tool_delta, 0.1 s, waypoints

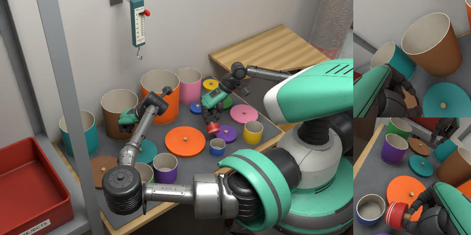R 158 1008 1058, 4 99 -12, -95 0 -31, 2, tips 15 34 125, 16 59 125, 7 44 66, -9 41 59, -21 40 54. L -125 968 953, 1 100 0, 86 0 -51, 11, tips 15 -28 124, 15 -65 126, 6 -43 74, -10 -40 66, -22 -39 59. Base. Camera 1111, 2 68 73, 100 -3 0

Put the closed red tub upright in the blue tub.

R508500496500493500498t501507498i501495499m500500500r500500500l500500500 L500500499500500500501t500500500i500500500m500500499r500500500l500500500 B500500500
